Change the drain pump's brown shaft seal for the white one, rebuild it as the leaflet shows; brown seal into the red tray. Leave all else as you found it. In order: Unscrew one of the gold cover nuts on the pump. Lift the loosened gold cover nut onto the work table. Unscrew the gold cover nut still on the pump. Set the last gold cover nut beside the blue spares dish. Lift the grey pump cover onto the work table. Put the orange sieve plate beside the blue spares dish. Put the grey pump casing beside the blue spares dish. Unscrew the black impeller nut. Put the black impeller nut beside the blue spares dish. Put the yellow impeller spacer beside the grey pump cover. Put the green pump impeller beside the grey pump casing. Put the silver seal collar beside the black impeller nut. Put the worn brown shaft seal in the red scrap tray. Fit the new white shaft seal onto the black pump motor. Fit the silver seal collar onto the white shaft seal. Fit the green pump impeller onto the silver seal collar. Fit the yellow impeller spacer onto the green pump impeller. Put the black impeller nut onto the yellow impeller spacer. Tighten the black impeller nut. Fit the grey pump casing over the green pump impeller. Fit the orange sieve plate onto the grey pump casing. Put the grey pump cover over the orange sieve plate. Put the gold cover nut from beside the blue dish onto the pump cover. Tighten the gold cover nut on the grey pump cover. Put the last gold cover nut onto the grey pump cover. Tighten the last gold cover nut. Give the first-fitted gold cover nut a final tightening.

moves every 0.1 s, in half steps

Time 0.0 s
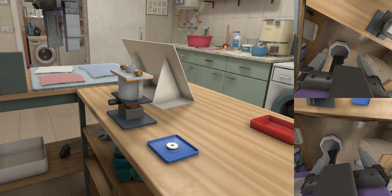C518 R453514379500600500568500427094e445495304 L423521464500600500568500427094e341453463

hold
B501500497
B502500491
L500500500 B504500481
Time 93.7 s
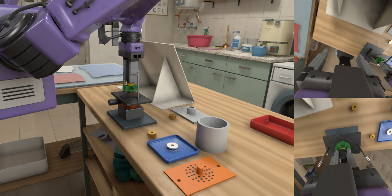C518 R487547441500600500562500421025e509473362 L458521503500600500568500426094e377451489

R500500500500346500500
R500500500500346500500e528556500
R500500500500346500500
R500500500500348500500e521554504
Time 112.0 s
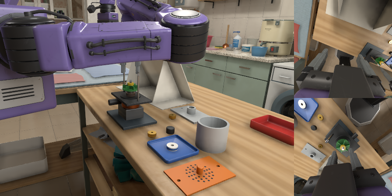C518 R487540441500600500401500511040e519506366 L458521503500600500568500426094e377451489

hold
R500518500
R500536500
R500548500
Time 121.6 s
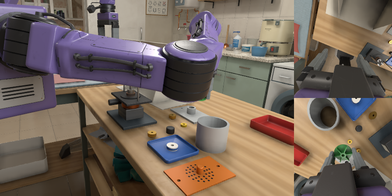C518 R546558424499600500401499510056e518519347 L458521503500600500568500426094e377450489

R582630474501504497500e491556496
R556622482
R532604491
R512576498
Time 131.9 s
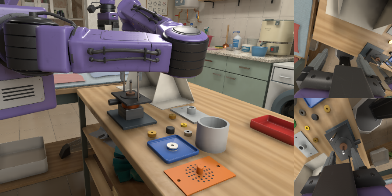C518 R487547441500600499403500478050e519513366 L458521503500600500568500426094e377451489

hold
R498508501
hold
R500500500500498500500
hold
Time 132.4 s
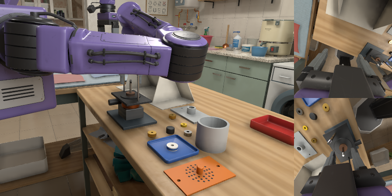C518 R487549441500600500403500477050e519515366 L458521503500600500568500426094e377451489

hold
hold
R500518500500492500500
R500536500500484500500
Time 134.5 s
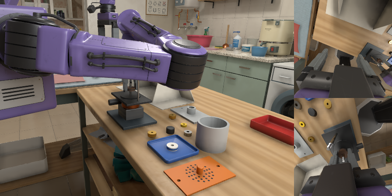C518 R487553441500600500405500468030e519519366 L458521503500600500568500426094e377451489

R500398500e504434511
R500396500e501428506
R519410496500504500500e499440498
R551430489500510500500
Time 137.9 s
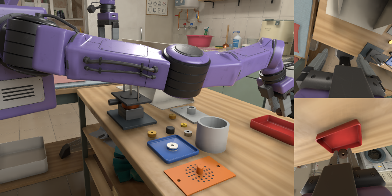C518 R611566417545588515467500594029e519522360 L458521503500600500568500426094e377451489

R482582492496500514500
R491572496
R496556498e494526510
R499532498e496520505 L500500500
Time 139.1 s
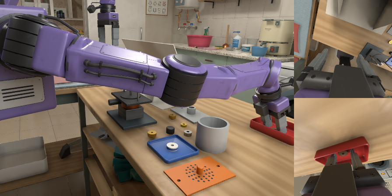C518 R609580416540591514467500594044e518527361 L458521503500600500568500426094e377451489

R500500500
R500486500
R500464500
R492432498501502502500
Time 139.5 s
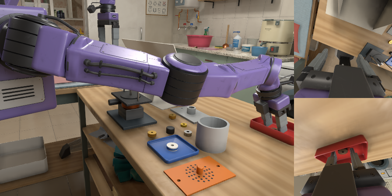C518 R609577416540591514467500594044e518526361 L458521503500600500568500426094e377451489

R474404492500504504500
R443396482501510511500e501472442
R408404467501518518500e496478420
R374426457500524525500
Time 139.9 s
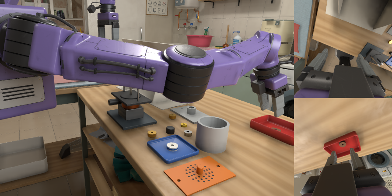C518 R599561413535593513474497596044e518521353 L458521503500600500568500426094e377451489

R354448450501528530500
R344468448497530532506
R339482447498532533500
R335494449496532534500
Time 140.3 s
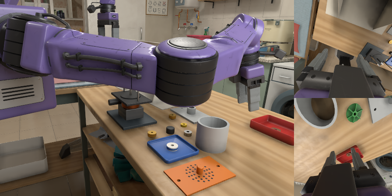C518 R574556405522597508491494599050e515517335 L458521503500600500568500426094e377451489

R335502449496534534500
R335512449494534533500
R336518446491534533500
R339526447493534527500
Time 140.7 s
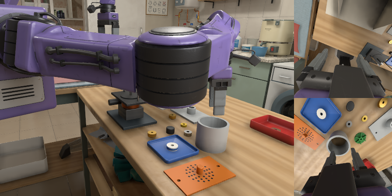C518 R548557397507600502511497599050e509513322 L458521503500600500568500426094e377451489

R341532448493532520500
R352542451498528513500
R366552459498524508500
R399558468499516505500
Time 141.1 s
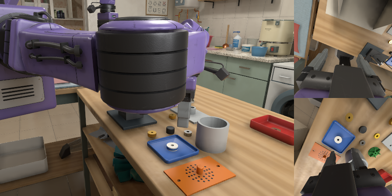C518 R525564389501600500526499596050e499511310 L458521503500600500568500426094e377451489

R437558483
R470546492499504503500
R489528497
hold
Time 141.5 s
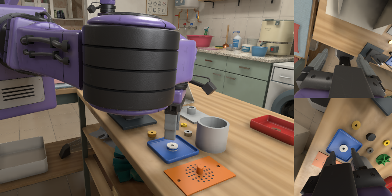C518 R519571387500600500529500596050e496510307 L458521503500600500568500426094e377451489

hold
hold
hold
R504518502
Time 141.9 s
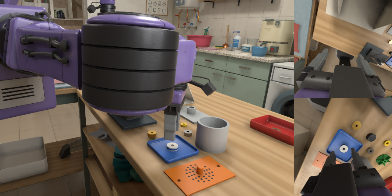C518 R519571387500600500529500596050e496510307 L458521503500600500568500426094e377451489

R506536503
R505548501
R504548500
R503538501
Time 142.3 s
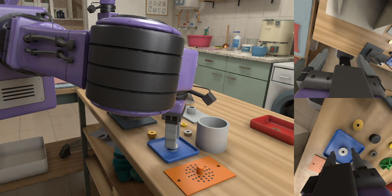C518 R520578388500600500529501596050e497511308 L458521503500600500568500426094e377451489

R502530499
R500518500
hold
hold
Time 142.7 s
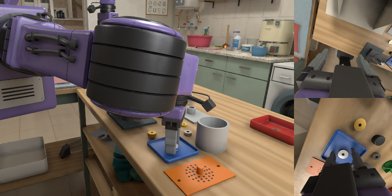C518 R520582388500600500529500596050e498511308 L458521503500600500568500426094e377451489

hold
R500500500500500500460
R500500500500500500460
R500500500500500500468
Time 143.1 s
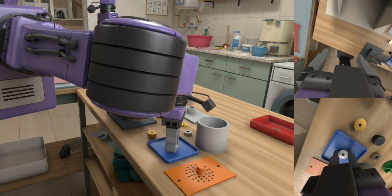C518 R520582388500600500529500596031e498511308 L458521503500600500568500426094e377451489

hold
R500496500
R498474501
R498446504
R489410518500508500500
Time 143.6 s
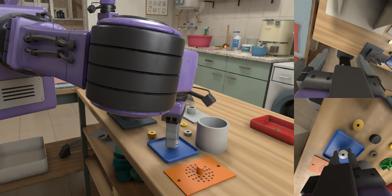C518 R520577388500600500529500596031e497511308 L458521503500600500568500426094e377451489

R480382534500518500500
R466370554500526500500
R457368570500530500500 L498500501
R448374583498532501500
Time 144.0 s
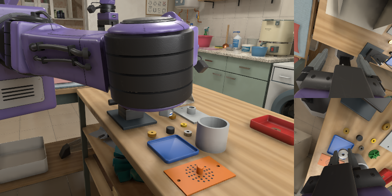C518 R515556396501600500542499591031e501511312 L458521503500600500568500426094e377451489

R443380590498536501500 L500500500
R438388597498536501500e571480616
R435394604500538500500
R432402610501536502500
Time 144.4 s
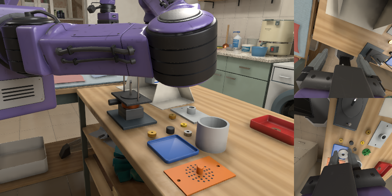C518 R505538412500600500560500580031e513508330 L458521503500600500568500426094e377451489

R429410614501536502500
R425422619500534500500e523430641 L498500501
R423438620500532500500e510436639
R431472609502526499500
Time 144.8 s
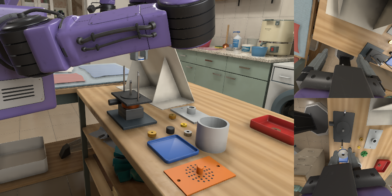C518 R493525431500600499574500567031e517497353 L458521503500600500568500426094e377451489

R443504590503520501500
R464532558
R482540529
R494532510
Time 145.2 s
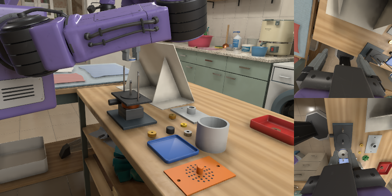C518 R487529441500600500578500562031e517495365 L458521503500600500568500426094e377451489

hold
R498506501
hold
hold
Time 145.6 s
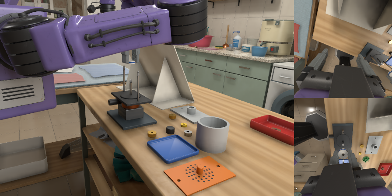C518 R487531441500600500578500562031e518496365 L458521503500600500568500426094e377451489

hold
R500526500e504522502
R500554500e507540501
R498574501e507548501
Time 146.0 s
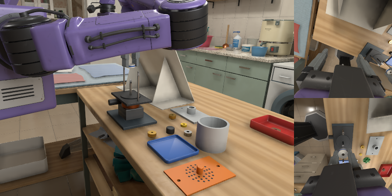C518 R487536441500600500578500562031e518499365 L458521503500600500568500426094e377451489

R500574500e506548499
R500562500
R499548498
R499540498
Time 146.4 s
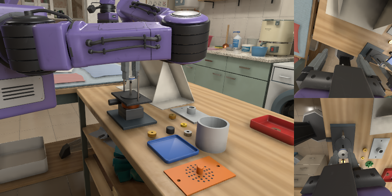C518 R487546441500600500578500562031e519506365 L458521503500600500568500426094e377451489

R499534498
hold
R500512500
hold
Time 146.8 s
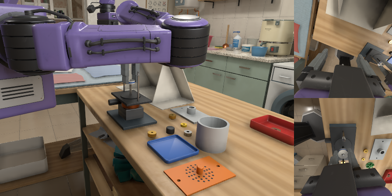C518 R487548441500600501578499562031e519508364 L458521503500600500568500426094e377450489

hold
hold
R501508502
R503508501
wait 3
R500508500
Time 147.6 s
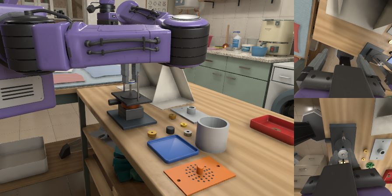C518 R487548441500600500578500562031e519508364 L458521503500600500568500426094e377451489

hold
hold
R499498498
L499498498
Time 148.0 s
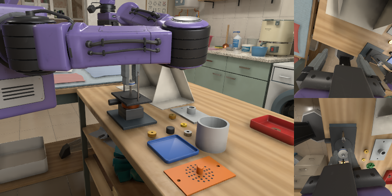C518 R487549441500600500578500562031e519508364 L458521503500600500568500426094e377451489

R500500500
R500500500
R500514500
R500540500e502526499
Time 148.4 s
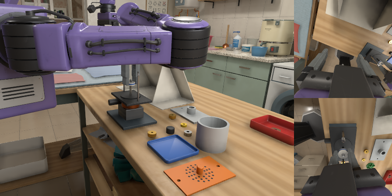C518 R487550441500600500578500562031e519508364 L458521503500600500568500426094e377450489

R499558498e499538498
R500558500e499542498
R500542500 L500500500
hold
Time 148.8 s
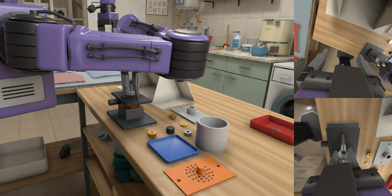C518 R487559441500600500578500562031e519514364 L458521503500600500568500426094e377450489

hold
R500502500 L498500501
hold
hold
R500502500500500500514
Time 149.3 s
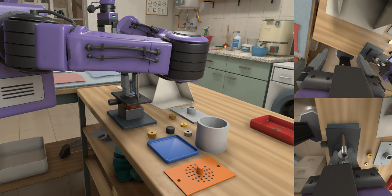C518 R487560441500600500578500562031e519515364 L458521503500600500568500426094e377450489

hold
hold
hold
R500484500
R500458500
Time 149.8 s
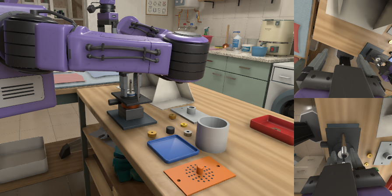C518 R487560441500600500578500562045e519515364 L458521503500600500568500426094e377450489

R503420498500502500500
R509384492500504500500e497430499
R525364483500506500500e496424484
R545362470500508500500e492424466
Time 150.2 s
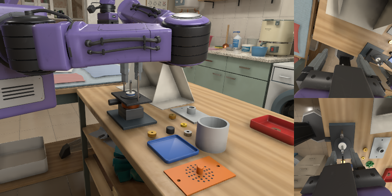C518 R489544440500600500579500561045e519505363 L458521503500600500568500426094e377451489

R573390454500510500500e492446442
R599436435498510501500e493478419
R616492425498510501497e494518409 L502500499
R623540421498510501500
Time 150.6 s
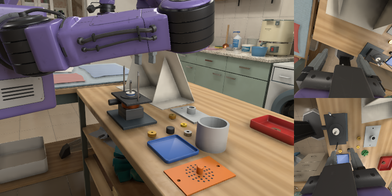C518 R502530431500600501582500557042e518500352 L458521503500600500568500426094e377451489

R620576424497510499500
R613598428499510498500
R602612433499510498500 L498500501
R595622437499510498500
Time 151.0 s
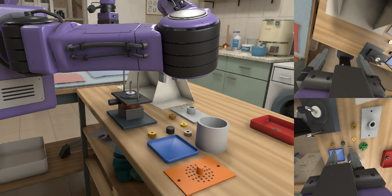C518 R521544419499600501585500552042e516508338 L458521503500600500568500426094e377451489

R583628444499510498500e478546446
R572626452499508498500e482542460
R554612465 L500500500
R533588477
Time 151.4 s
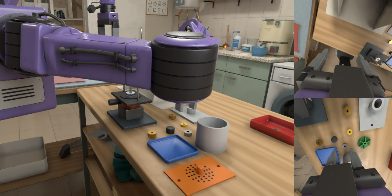C518 R533564411499600500588501548042e513515330 L458521503500600500568500426094e377451489

R515560489
R504534495
hold
R500504500
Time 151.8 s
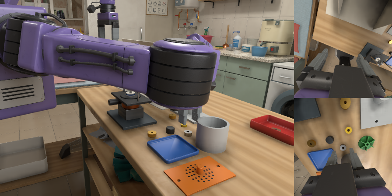C518 R535571410500600500588500548042e512517329 L458521503500600500568500426094e377451489

hold
hold
R499518503
R499536503
R498550501
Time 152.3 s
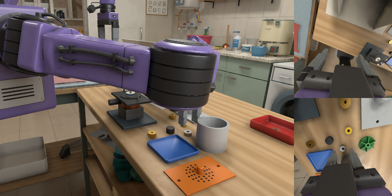C518 R535574410500600500588500548042e512517330 L458521503500600500568500426094e377451489

R500550500
R500542500
R500532500
R500518500
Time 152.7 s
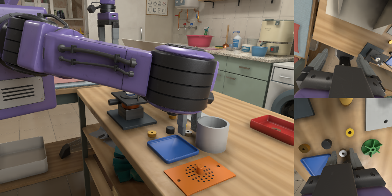C518 R535581410500600500588500548042e512519330 L458521503500600500568500426094e377451489

hold
hold
hold
R500500500500500500460
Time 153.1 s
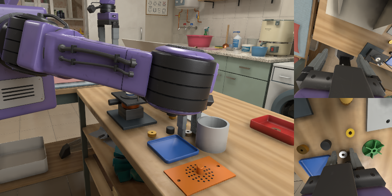C518 R535582410500600500588500548042e512519330 L458521503500600500568500426094e377451489

R500500500500500500460
R500500500500500500460
R500500500500500500490
R500496500500500500490
R498472501500500500490
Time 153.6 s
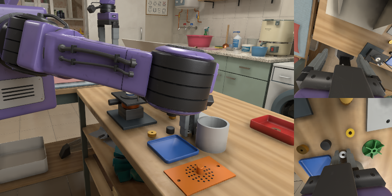C518 R535582410500600500588500548024e512519330 L458521503500600500568500426094e377451489

R495442503
R480402514e503482501
R461372525e509476516
R439360539e515474531
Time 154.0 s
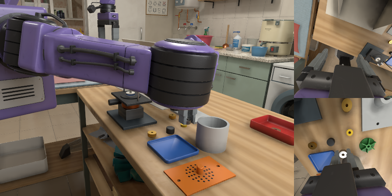C518 R533569412500600501588500547024e513516330 L458521503500600500568500426094e377451489

R424360548
R411368558
R401376561 L500500500
R393384566
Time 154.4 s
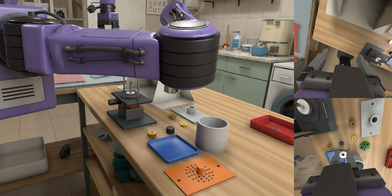C518 R520547420500600500588500548024e516510338 L458521503500600500568500426094e377451489

R386392570e516436592
R380402576e510430598
R378416577e502432605
R385442573e496442599
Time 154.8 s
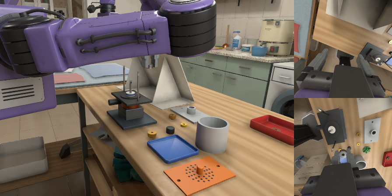C518 R501531432500600500588500548024e518499353 L458521503500600500568500426094e377451489

R400470564e494462586
R431504544
R461526525
R484528509
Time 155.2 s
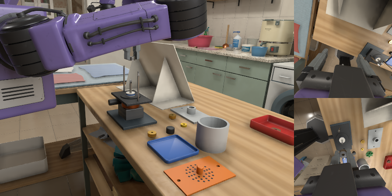C518 R488529441500600499588500548024e517494365 L458521503500600500568500426094e377451489

hold
hold
hold
L498500501
